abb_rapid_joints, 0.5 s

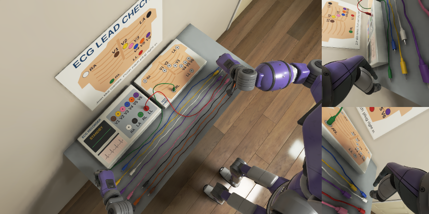R joints 60 55 -50 119 11 -92 46, 503 -318 106, 6 -48 -88, 99 -11 12, 5, tips 16 32 124, 15 62 126, 6 43 74, -10 40 66. L joints 89 71 -93 84 36 -10 -5, 595 442 60, 54 45 -71, -66 75 -2, 5, tips 15 -32 124, 16 -62 125, 6 -43 74, -10 -40 66. Torso joints 452. Base. Camera 401 243 1054, 20 -21 -96, -75 -66 -1
T_ROB_R: MoveAbsJ [59.9,55.5,-49.8,119.5,11.2,-91.8,46.3], vmax, fine, tool0;
T_ROB_R: g_MoveTo 5.1;
T_ROB_R: Set_thumb [15.6,32.4,123.9];
T_ROB_R: Set_index [15.5,61.8,125.7];
T_ROB_R: Set_middle [6.2,43.3,73.9];
T_ROB_R: Set_ring [-10.1,39.9,66.2];
T_ROB_L: MoveAbsJ [88.8,70.8,-93.1,84.3,35.6,-10.0,-4.9], vmax, fine, tool0;
T_ROB_L: g_MoveTo 5.4;
T_ROB_L: Set_thumb [15.4,-32.1,124.2];
T_ROB_L: Set_index [15.7,-62.0,125.3];
T_ROB_L: Set_middle [6.5,-43.1,74.1];
T_ROB_L: Set_ring [-10.0,-40.3,65.6];
Set_torso [451.6];
Set_base [0.0,0.0,0.0];

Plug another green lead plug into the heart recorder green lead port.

T_ROB_R: MoveAbsJ [55.6,59.7,-59.3,118.1,-5.0,-92.3,40.5], vmax, fine, tool0;
T_ROB_R: g_MoveTo 5.0;
T_ROB_R: Set_thumb [15.4,32.3,123.9];
T_ROB_R: Set_index [15.4,60.8,125.6];
T_ROB_R: Set_middle [6.7,42.5,73.3];
T_ROB_R: Set_ring [-10.1,40.0,65.5];
T_ROB_L: MoveAbsJ [92.8,70.5,-98.5,83.1,39.6,-7.2,-8.2], vmax, fine, tool0;
T_ROB_L: g_MoveTo 5.3;
T_ROB_L: Set_thumb [15.3,-32.2,124.2];
T_ROB_L: Set_index [15.1,-61.2,125.8];
T_ROB_L: Set_middle [6.5,-43.2,74.2];
T_ROB_L: Set_ring [-10.0,-40.7,66.0];
Set_base [0.1,0.1,0.0];
